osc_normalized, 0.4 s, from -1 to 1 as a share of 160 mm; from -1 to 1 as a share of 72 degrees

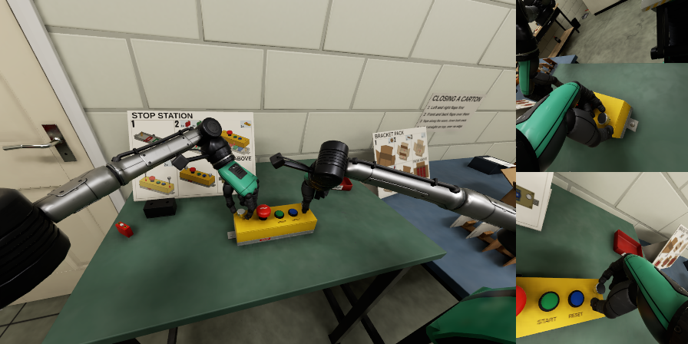R 448 -315 958, 0 0 -100, 78 -62 0, 16, tips 15 25 125, 16 68 125, 7 43 74, -10 40 66, -21 39 59. L 475 -126 958, 0 -1 -100, 75 67 -1, 16, tips 16 -25 124, 16 -68 125, 6 -43 74, -10 -40 65, -21 -39 59. Base. Camera 152 -33 1297, 78 -33 -53, -36 -93 5

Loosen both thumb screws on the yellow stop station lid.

[0.004, 0.006, 0.007, -0.001, 0.000, -0.094, 0.87, 0.000, 0.037, 0.000, 0.002, -0.043, 0.000, 0.000, 0.000, 0.000, 0.000, 0.000, 0.000, 0.000, 0.000, 0.000, 0.008, -0.006, 0.005, 0.001, 0.001, -0.102, 0.82, -0.001, -0.035, 0.000, -0.007, 0.037, 0.001, 0.000, 0.000, 0.000, 0.000, 0.000, 0.000, 0.000, 0.000, 0.000, 0.000, 0.000, 0.000]
